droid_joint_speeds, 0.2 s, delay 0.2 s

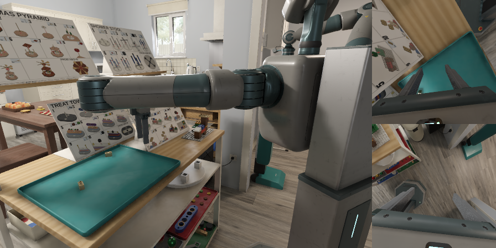R joints -15 130 21 118 126 -74 35, 460 -388 306, 0 0 -100, 0 -100 0, 128. L joints 89 75 -91 112 90 -88 -47, 502 466 99, 0 -1 -100, -99 -11 0, 74. Torso joints 675. Base. Camera -431 671 458, 87 -40 -30, -42 -91 -1

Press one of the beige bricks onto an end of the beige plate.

[0.00, 0.00, 0.00, 0.00, 0.00, 0.00, 0.00, 0.00, -0.10, -0.15, 0.05, -0.84, 0.02, 0.02, -0.93, 0.42, 0.000, 0.000, 0.000, 0.00]
